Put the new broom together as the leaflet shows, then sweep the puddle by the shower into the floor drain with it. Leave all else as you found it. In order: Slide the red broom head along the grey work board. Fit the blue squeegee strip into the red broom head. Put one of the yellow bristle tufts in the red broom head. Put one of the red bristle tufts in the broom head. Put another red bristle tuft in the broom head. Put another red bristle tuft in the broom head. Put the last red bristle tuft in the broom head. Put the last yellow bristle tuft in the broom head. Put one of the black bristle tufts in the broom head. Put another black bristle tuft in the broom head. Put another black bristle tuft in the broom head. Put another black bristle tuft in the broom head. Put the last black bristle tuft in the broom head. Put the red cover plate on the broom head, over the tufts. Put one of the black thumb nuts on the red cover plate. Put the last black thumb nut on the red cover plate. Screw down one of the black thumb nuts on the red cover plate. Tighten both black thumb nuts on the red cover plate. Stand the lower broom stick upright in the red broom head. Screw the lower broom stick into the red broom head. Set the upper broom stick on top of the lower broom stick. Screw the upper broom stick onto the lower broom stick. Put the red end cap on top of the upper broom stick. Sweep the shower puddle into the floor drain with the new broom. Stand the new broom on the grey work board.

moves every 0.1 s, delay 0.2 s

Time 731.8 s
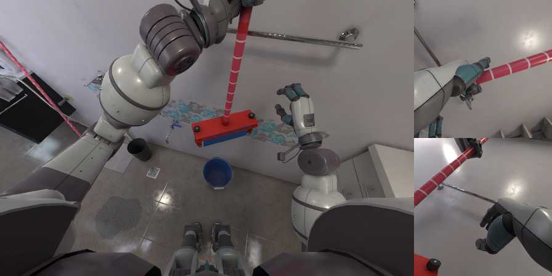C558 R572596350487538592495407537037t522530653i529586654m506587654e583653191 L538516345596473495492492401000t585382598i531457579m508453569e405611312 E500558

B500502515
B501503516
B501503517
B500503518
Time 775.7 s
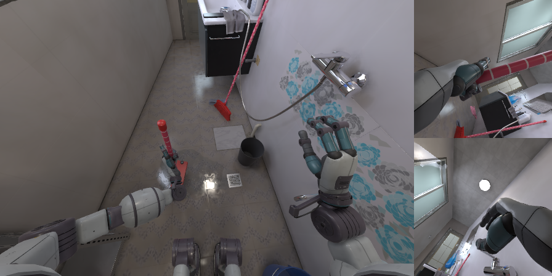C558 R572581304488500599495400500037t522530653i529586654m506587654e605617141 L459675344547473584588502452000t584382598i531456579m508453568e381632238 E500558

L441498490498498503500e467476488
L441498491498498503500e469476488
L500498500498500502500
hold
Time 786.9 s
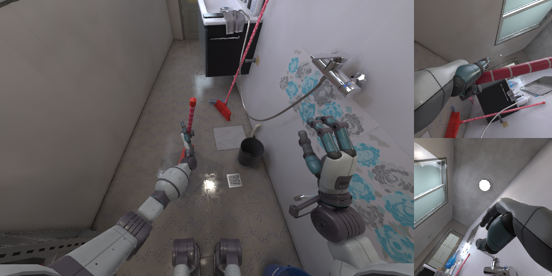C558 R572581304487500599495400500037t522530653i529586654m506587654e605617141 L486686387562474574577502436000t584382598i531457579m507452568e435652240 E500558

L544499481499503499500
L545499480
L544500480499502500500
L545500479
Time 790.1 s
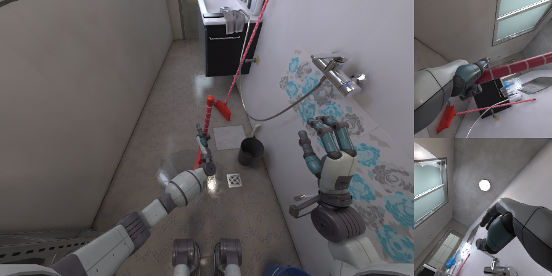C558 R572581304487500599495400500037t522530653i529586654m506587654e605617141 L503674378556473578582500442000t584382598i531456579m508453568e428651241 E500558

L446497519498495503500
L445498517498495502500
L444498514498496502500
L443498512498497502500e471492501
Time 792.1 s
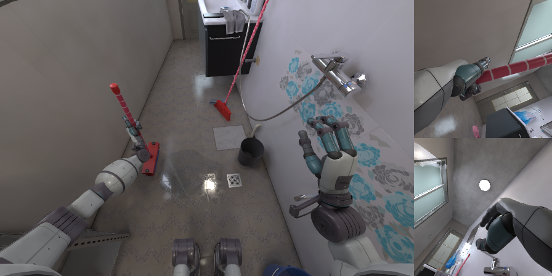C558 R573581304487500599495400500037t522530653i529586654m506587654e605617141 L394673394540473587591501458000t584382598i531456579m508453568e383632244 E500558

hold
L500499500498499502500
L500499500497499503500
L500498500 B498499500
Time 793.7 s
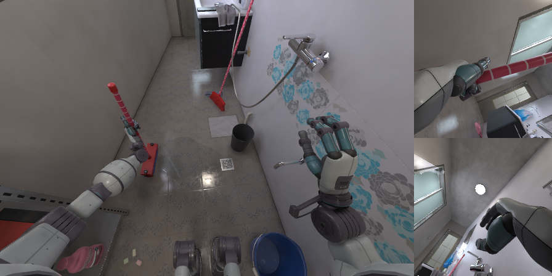C558 R572581304487500599495400499037t522530653i529586654m506587654e605617142 L392673395539474588591501460000t584382598i531456579m508453568e383632244 E500558

hold
hold
hold
L501497499
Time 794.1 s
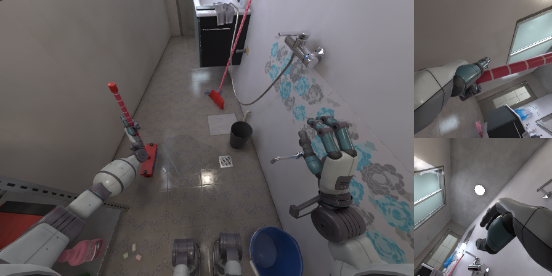C558 R572581304487500599495400500037t522530653i529586654m506587654e605617141 L392673395539475588592502460000t584382598i531456579m508453568e383632244 E500558

hold
hold
hold
hold
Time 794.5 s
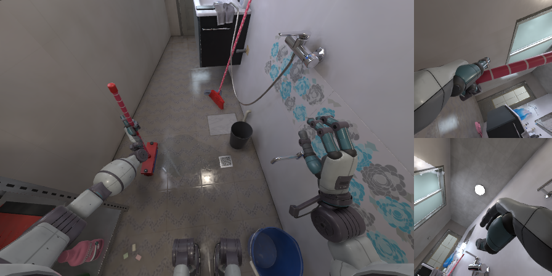C558 R572581304487500599495400500037t522530653i529586654m506587654e605617141 L392673395540474588591502459000t584382598i531456579m508453568e383632244 E500558

hold
hold
hold
hold
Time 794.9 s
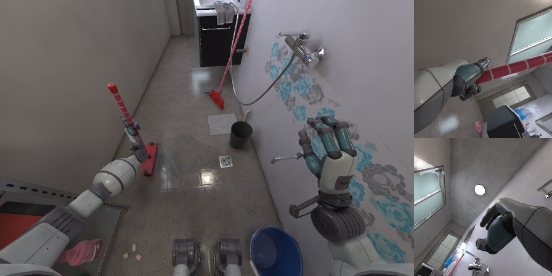C558 R572581304487500599495400500037t522530653i529586654m506587654e605617141 L392673395540474588591502460000t584382598i531456579m508453568e383632244 E500558

hold
L498498499
L488499498498501502500
L475501497
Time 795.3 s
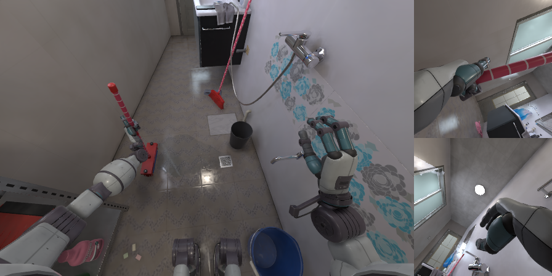C558 R572581304487500599495400500037t522530653i529586654m506587654e605617141 L392673395540474588591502460000t584382598i531456579m508453568e383632244 E500558

L464502496498502501500
L462505495498502502500
L467511495498502502500
L479519496
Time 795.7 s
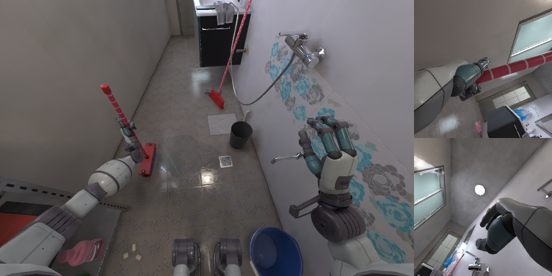C558 R572581304487500599495400500037t522530653i529586654m506587654e605617141 L384674393541474588591501458000t584382598i531456579m508453568e380630244 E500558

L493522498
L506521500
L522513501
L537507501e513510501
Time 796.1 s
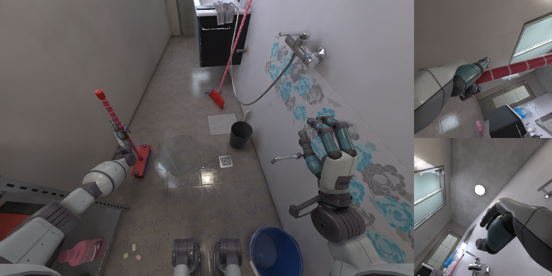C558 R572581304487500599495400500037t522530653i529586654m506587654e605617141 L375681391543474586590502456000t584382598i531456579m508453568e380629248 E500558

L546503501e513511497
L549503502e514512497
L549501502e513513495
L549500501498501500500e514513496
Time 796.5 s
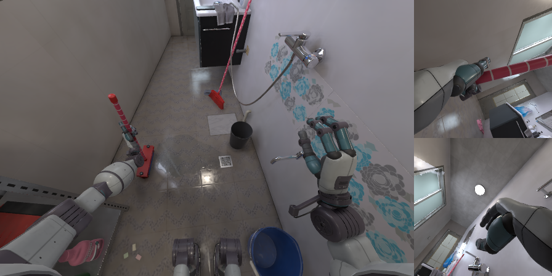C558 R572581304487500599495400500037t522530653i529586654m506587654e605617141 L389686392542475587590503457000t584382598i531456579m507452568e389634249 E500558

L548499501e515512496
L548500501498501499500e517512497
L548499501e518512499
L548499501e519512499
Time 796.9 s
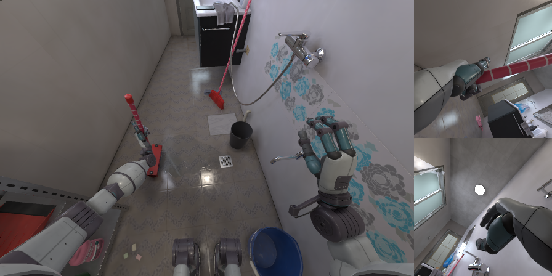C558 R572581304487500599495400500037t522530653i529586654m506587654e605617141 L406686393543475587590503456000t584382598i531456579m507452568e394637248 E500558

L548499501498500498500e521512500
L548500501e522512501
L549500501
L547500502
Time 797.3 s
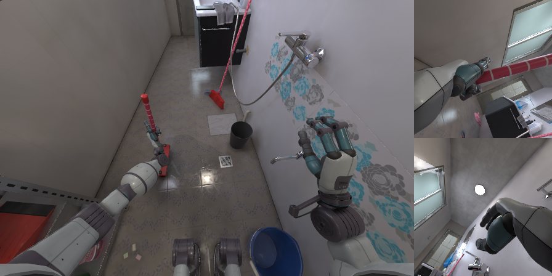C558 R572581304487500599495400500037t522530653i529586654m506587654e605617141 L426686393543474587590502456000t584382598i531456579m507452568e402641247 E500558

L548500501
L548500501
L549500501498500499500
L548500501e529507507
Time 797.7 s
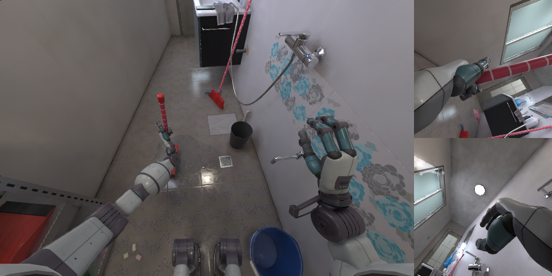C558 R572581304487500599495400500037t522530653i529586654m506587654e605617141 L447686393542474587590502456000t585382598i531456579m507452568e416646248 E500558

L548500501e529506508
L548500501498499499500e530505507
L549500500e533505506
L549499500e534504506
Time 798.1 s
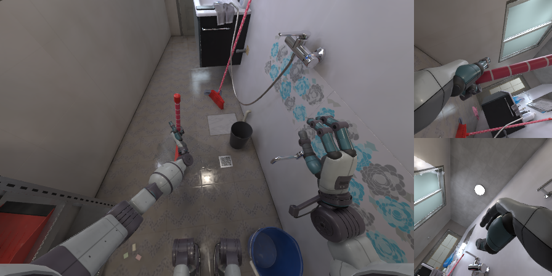C558 R572581304488500599495400500037t522530653i529586654m506587654e605617141 L464686394542474587590502457000t585382598i531456579m507452568e425647250 E500558

L548499500e535503507
L548500501e536502508
L547500501e537500509
L548500501498499499500e538498510
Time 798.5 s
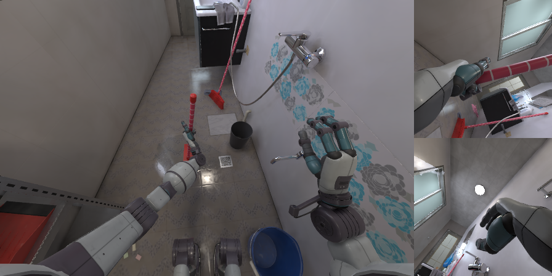C558 R572581304488500599495400500037t522530653i529586654m506587654e605617141 L486686394541474587591501458000t585382598i531456579m507452568e442648254 E500558

L548499500e538496512
L549499500e534493518
L548499501e531488524
L547500501e531485528
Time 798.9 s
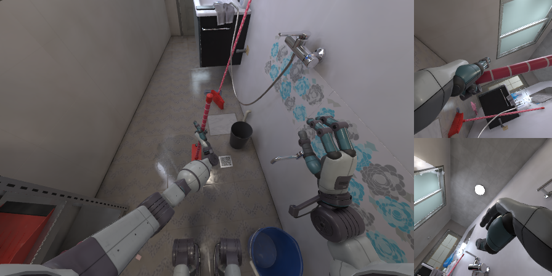C558 R572581304488500599495400500037t522530653i529586654m506587654e605617141 L503686394540474588591501458000t585382598i531456579m507452568e454647258 E500558

L541500501e531485525
L533500501e527487520
L519499501e516494512
L508499501e505500505
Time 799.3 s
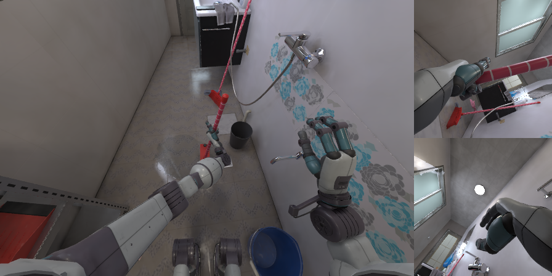C558 R572582304488500599495400500037t522530653i529586654m506587654e605617141 L522686394540473588591501459000t585382598i531456579m507452568e467640268 E500558

L501500501498499500500e498504501
Le498504500
hold
hold
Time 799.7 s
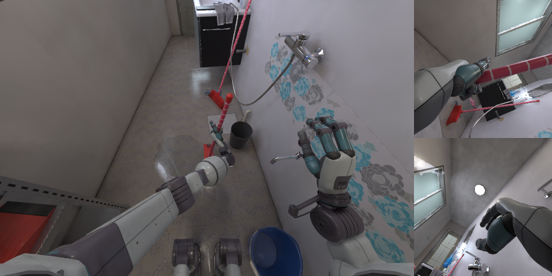C558 R572582304487500599495400500037t522530653i529586654m506587654e605617141 L527686394539473588591500459000t584382598i531456579m507452568e472638271 E500558

hold
L499500501498500501500
L499501501
hold
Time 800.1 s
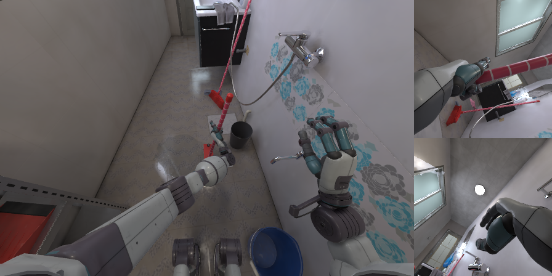C558 R572581304487500599495400500037t522530653i529586654m506587654e605617141 L527686394539473588591501459000t584382598i531456579m507452568e471638271 E500558

hold
hold
L502489500e486504501
L502478499e473509497
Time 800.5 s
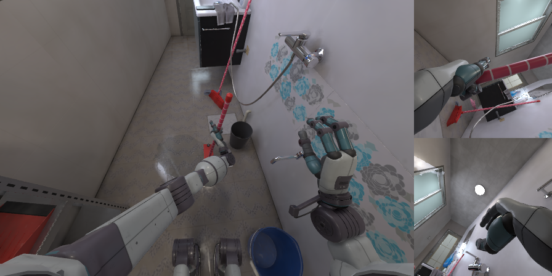C558 R572581304487500599495400500037t522530653i529586654m506587654e605617141 L526686394539474588591501459000t584382598i531456579m507452568e471638271 E500558

L488472497499500501500e456515490
L468478492e444518483
L451485490499499502500e438515482
L445492490e441511483
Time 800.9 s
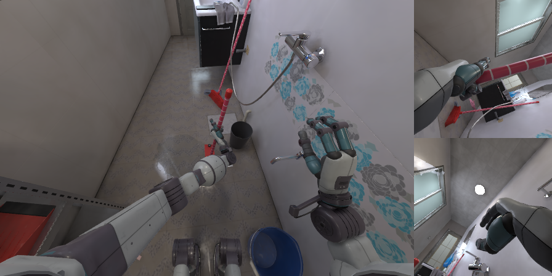C558 R572581304487500599495400500037t522530653i529586654m506587654e605617141 L526679393539474588592500460000t584382598i531456579m508453568e463640269 E500558

L442498489499499503500e443508483
L442499489e446505483
L442499489499499502500e449502483
L442498489e452499484
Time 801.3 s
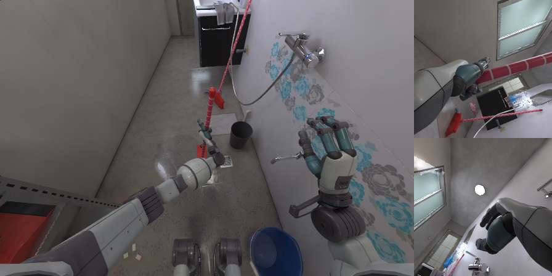C558 R572581304487500599495400500037t522530653i529586654m506587654e605617141 L504676389537474589592500461000t584382598i531456579m508453568e440645262 E500558

L442499489499499501500e453497484
L443499489499498501500e456495484
L443500489498498502500e457494484
L443498490e457492484
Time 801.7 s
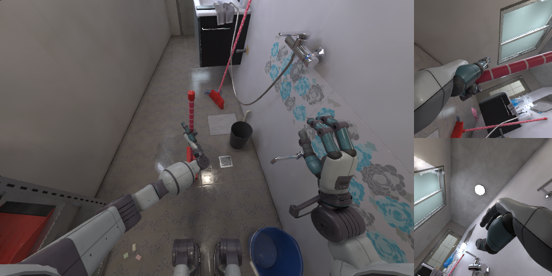C558 R572581304487500599495400500037t522530653i529586654m506587654e605617141 L478676384536473589593500463000t584382598i531456579m508453568e416644254 E500558

L442498489498499502500e458491484
L442499489e460489485
L442499489499498502500e462487486
L442499489e464486486
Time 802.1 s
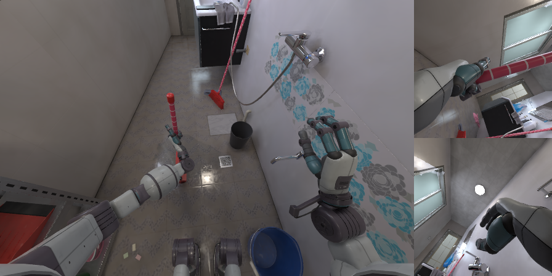C558 R572581304487500599495400500037t522530653i529586654m506587654e605617141 L455676380534473590594500465000t584382598i531456579m508453568e399640247 E500558

L442499489498498501500e465486486
L442498490498498502500e466484487
L443499489e466483487
L442498489498498502500e468483488
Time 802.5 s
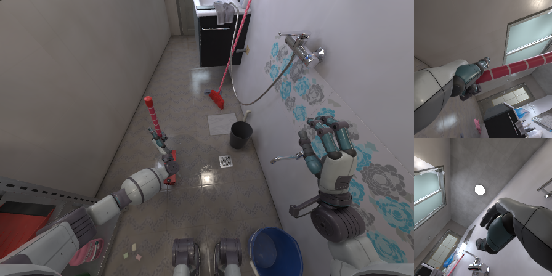C558 R572581304487500599495400500037t522530653i529586654m506587654e605617141 L431676376532473591594500467000t584382598i531456579m508453568e385634241 E500558

L442498489e469482488
L442498489498498502500e472482489
L442498489e473481489
L444500490497498502500e476483491
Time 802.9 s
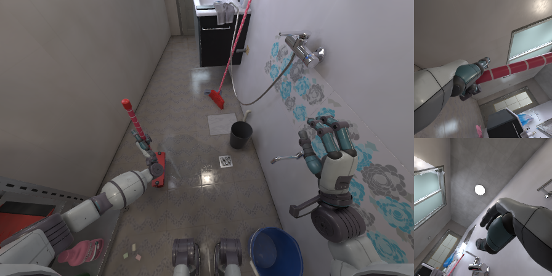C558 R572581304487500599495400500037t522530653i529586654m506587654e605617141 L408676371531473591595501468000t584382598i531456579m508453568e374627236 E500558

L452508491e485490495
L464517492e496499499
L482522495e506506503
L497519499498499501500e510510506
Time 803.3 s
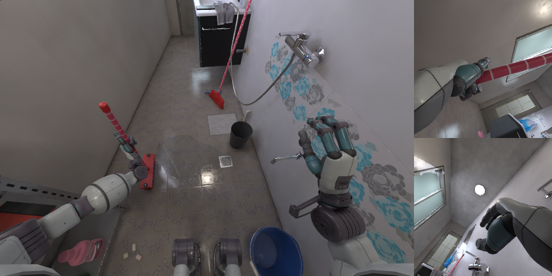C558 R572581304487500599495400500037t522530653i529586654m506587654e605617141 L389677368529473592595501470000t584382598i531456579m508453568e368623234 E500558

L504511501e508508505
Le503503502
hold
hold
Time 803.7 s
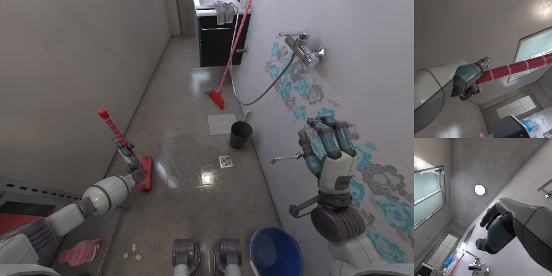C558 R572581304487500599495400500037t522530653i529586654m506587654e605617141 L384685367529473592596502471000t584382598i531456579m508453568e372626236 E500558

L514501501
L528502502
L541502503e513512503
L545502503e516513505
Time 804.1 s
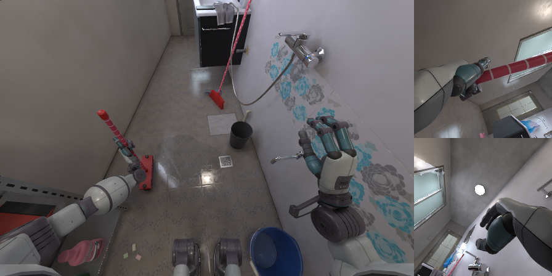C558 R572581304487500599495400500037t522530653i529586654m506587654e605617141 L386685367529473592596502471000t584382598i531456579m508453568e372626236 E500558

L549502503498499500500e518513505
L549501503e520514505
L549500503e521515505
L549499504e523515505
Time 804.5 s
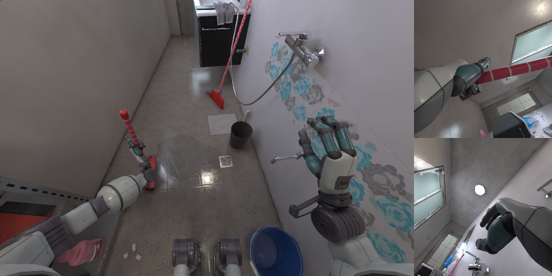C558 R572581304487500599495400500037t522530653i529586654m506587654e605617141 L403686368529474592596504471000t585382598i531456579m507452568e379631237 E500558

L549499504e525515506
L548499504e526515507
L548500505499499498500m500497499e529515508
L548500505499499497500e530515509
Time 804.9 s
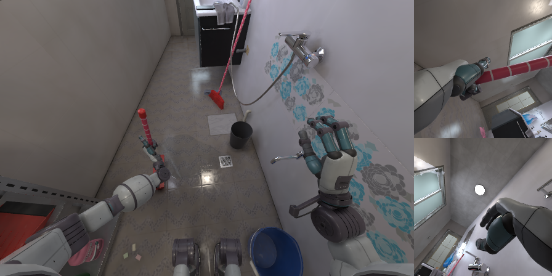C558 R572581304487500599495400500037t522530653i529586654m506587654e605617141 L423686369528475592596504472000t585382598i531456579m507452568e388637239 E500558

L548500506499498497500e533514510
L548500507e535513510
L549500509499498497500e539513512
L548500510499497497500e541512513
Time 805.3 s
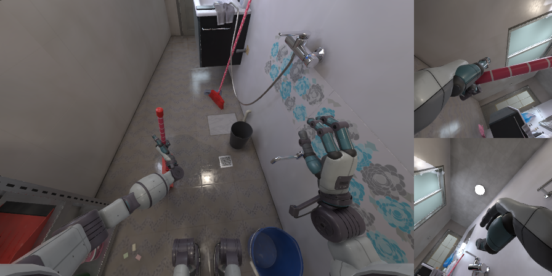C558 R572581304488500599495400500037t522530653i529586654m506587654e605617141 L442686371527474593596503473000t585383598i531456578m507452568e400642242 E500558

L548500511499497498500e543511515
L547500512499497498500e544509515
L547499512499497497500e546507516
L548499512499497497500e548505517
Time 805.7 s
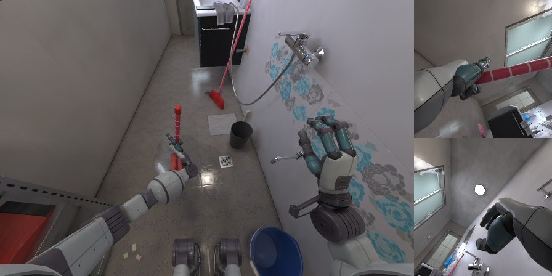C558 R572581304488500599495400500037t522530653i529586654m506587654e605617141 L461686375524475594597503477000t585383598i531456578m507452568e415646248 E500558

L547499513499497497500e549502518
L547500513499497498500e550500519
L547500513499498498500
L547499513499498498500
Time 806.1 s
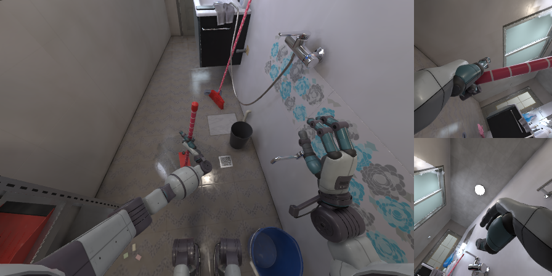C558 R572581304488500599495400500037t522530653i529586654m506587654e605617141 L480686380520474595598503480000t585383598i531456578m507452568e434648254 E500558

L547499514
L547499514499499497500e552483529
L547500514e553476536
L544500514499499498500e558471535
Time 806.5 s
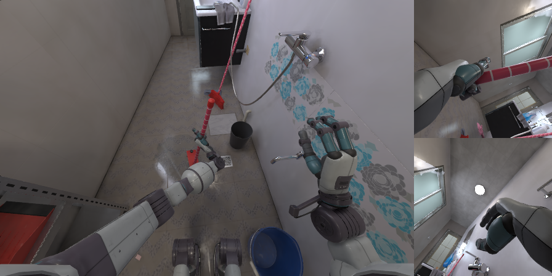C558 R572581304488500599495400500037t522530653i529586654m506587654e605617141 L499686385518474595598503483000t585382598i531456579m507452568e455645262 E500558

L536500512e557474525
L526500509e553476516
L519499507e554476510
L512499504499499498500e540483505
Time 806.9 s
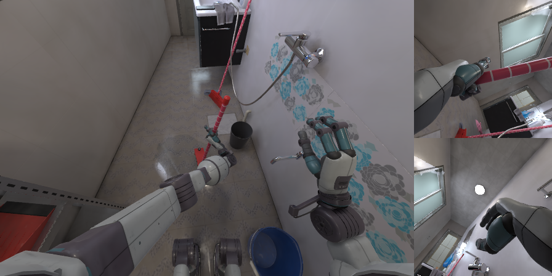C558 R572581304488500599495400500037t522530653i529586654m506587654e605617141 L516687390517474595599503483000t585383598i531456578m507452568e478634274 E500558

Le518493502
Le502500502
Le500501501
Le500502501
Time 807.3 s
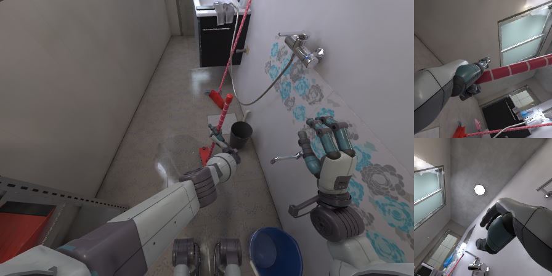C558 R572582304488500599495400500037t522530653i529586654m506587654e605617141 L521686392516474595599502484000t584382598i531456579m507452568e493627277 E500558

Le500502501
Le500502501
Le500502501
L500496501
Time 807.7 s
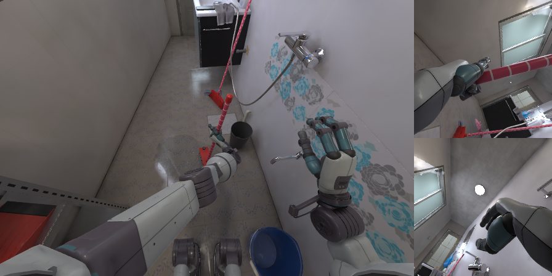C558 R572581304487500599495400500037t522530653i529586654m506587654e605617141 L521686392516474595599501484000t584382598i531456579m507452568e493627277 E500558

L501489501
L501482501e459514505
L503478500499501500500e459511505
L500475497499504500500e446515502
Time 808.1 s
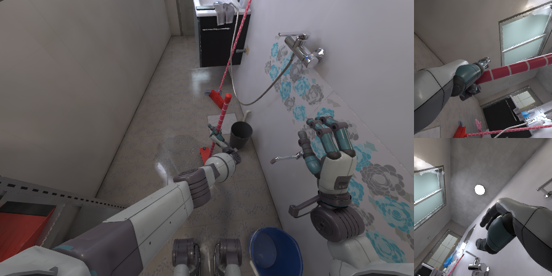C558 R572582304487500599495400500037t522530653i529586654m506587654e605617141 L521685392515474595599501485000t584382598i531456579m507452568e485630276 E500558

L496473494499507501500e435518498
L493469493499508501500e435514498
L492467490499511501500e431510498
L489462486499515500500e422505499
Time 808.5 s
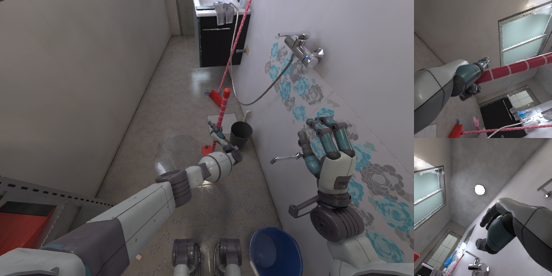C558 R572582304487500599495400500037t522530653i529586654m506587654e605617141 L521676391518473595598499481000t584382598i531456579m507453568e467635277 E500558

L485459482499518500500e415498499
L483455480499520499500e414491499
L483452480499521499500e416484500
L483451480499522500500e420478500
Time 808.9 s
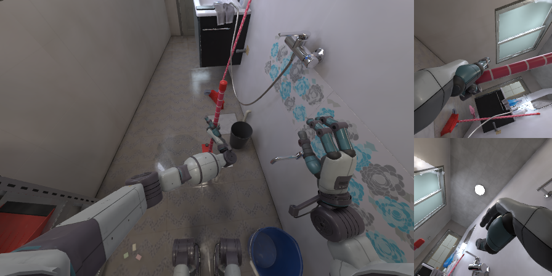C558 R572582304487500599495400500037t522530653i529586654m506587654e605617141 L517660384537473589592497461000t584382598i531456579m507452568e430636276 E500558

L483450480500522500500e425472501
L483451480500522499500e429467501
L484454481499521499500e437465501
L487461485499517500500e449468501
